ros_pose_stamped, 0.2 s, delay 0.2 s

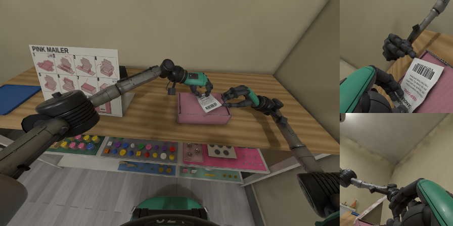R 490 -235 117, -2 95 -32, 16 32 93, 15, tips 15 31 124, 24 62 126, 6 61 125, -10 40 65, -22 40 59. L 569 -161 91, 17 -44 -88, 13 90 -42, 13, tips 16 -33 124, 24 -61 125, 6 -62 125, -10 -40 66, -21 -39 60. Base. Head 0 41. Camera 137 0 441, 66 0 -75, 0 -100 0
right_pose: {position: {x: 0.4904, y: -0.2350, z: 0.1169}, orientation: {x: -0.057, y: -0.811, z: -0.580, w: 0.054}}
right_gripper: {position: 0.0150}
right_thumb: {thumb_x: 0.0154, thumb_y: 0.0314, thumb_z: 0.1242}
right_index: {index_x: 0.0237, index_y: 0.0617, index_z: 0.1257}
right_middle: {middle_x: 0.0060, middle_y: 0.0611, middle_z: 0.1250}
right_ring: {ring_x: -0.0096, ring_y: 0.0402, ring_z: 0.0655}
right_little: {little_x: -0.0216, little_y: 0.0397, little_z: 0.0588}
left_pose: {position: {x: 0.5688, y: -0.1610, z: 0.0909}, orientation: {x: 0.046, y: 0.969, z: -0.222, w: 0.101}}
left_gripper: {position: 0.0134}
left_thumb: {thumb_x: 0.0160, thumb_y: -0.0330, thumb_z: 0.1238}
left_index: {index_x: 0.0238, index_y: -0.0613, index_z: 0.1252}
left_middle: {middle_x: 0.0061, middle_y: -0.0615, middle_z: 0.1251}
left_ring: {ring_x: -0.0100, ring_y: -0.0402, ring_z: 0.0661}
left_little: {little_x: -0.0214, little_y: -0.0391, little_z: 0.0596}
base: {forward: 0.0000, left: 0.0000, turn_left: 0.000}
head: {pan: 0.001, tilt: 0.719}

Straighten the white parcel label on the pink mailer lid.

right_pose: {position: {x: 0.4961, y: -0.2387, z: 0.1124}, orientation: {x: -0.050, y: -0.816, z: -0.573, w: 0.059}}
right_gripper: {position: 0.0213}
right_thumb: {thumb_x: 0.0154, thumb_y: 0.0284, thumb_z: 0.1242}
right_index: {index_x: 0.0237, index_y: 0.0647, index_z: 0.1247}
right_middle: {middle_x: 0.0060, middle_y: 0.0651, middle_z: 0.1250}
right_ring: {ring_x: -0.0097, ring_y: 0.0402, ring_z: 0.0653}
right_little: {little_x: -0.0206, little_y: 0.0387, little_z: 0.0598}
left_pose: {position: {x: 0.5712, y: -0.1591, z: 0.0852}, orientation: {x: 0.045, y: 0.969, z: -0.220, w: 0.100}}
left_gripper: {position: 0.0272}
left_thumb: {thumb_x: 0.0128, thumb_y: -0.0190, thumb_z: 0.1258}
left_index: {index_x: 0.0239, index_y: -0.0615, index_z: 0.1252}
left_middle: {middle_x: 0.0060, middle_y: -0.0617, middle_z: 0.1252}
left_ring: {ring_x: -0.0100, ring_y: -0.0402, ring_z: 0.0662}
left_little: {little_x: -0.0215, little_y: -0.0391, little_z: 0.0599}
base: {forward: 0.0000, left: -0.0001, turn_left: 0.000}
head: {pan: -0.002, tilt: 0.719}
